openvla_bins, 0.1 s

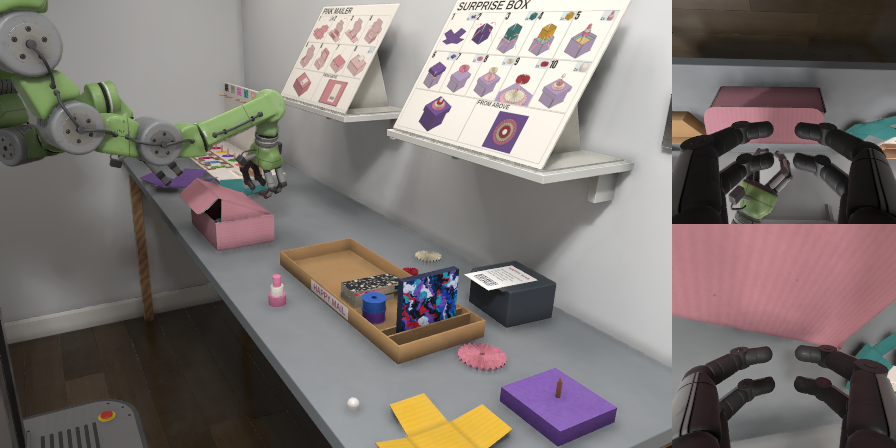R -200 -90 1572, -14 79 60, -72 -49 48, 21, tips 18 -18 130, 18 19 131, -18 18 130, -18 -18 131. L -412 -116 1473, 51 68 52, -46 -30 84, 20, tips 19 18 130, 18 -18 131, -18 -18 130, -18 18 131. Base. Camera 533, 1 -94 -33

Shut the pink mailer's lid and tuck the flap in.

129 128 128 128 128 128 42 128 128 128 128 128 128 128 128 128 128 128 128 128 128 128 128 128 128 41 128 128 128 128 128 128 128 128 128 128 128 128 128 128 128
